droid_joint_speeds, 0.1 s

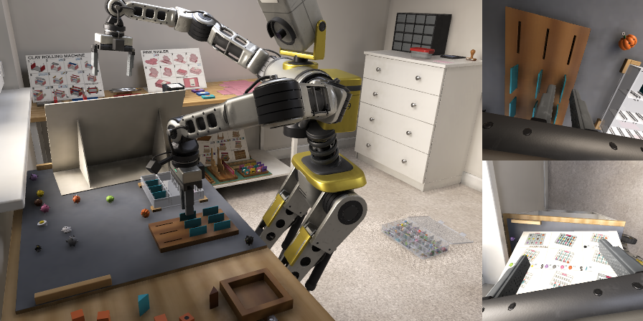R joints 125 29 -125 46 -59 92 73, 586 -318 317, 15 0 -99, -88 -45 -13, 110. L joints 108 48 -123 111 95 -68 70, 410 211 57, 0 0 -100, 18 -98 0, 24. Torso joints 361. Base. Camera 501 1127 551, -23 -90 -37, -97 24 1

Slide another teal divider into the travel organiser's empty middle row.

[0.00, 0.00, 0.00, 0.00, 0.00, 0.00, 0.00, 0.00, -0.12, -0.03, -0.03, -0.03, -0.10, 0.09, 0.03, 0.78, 0.000, 0.000, 0.000, 0.00]
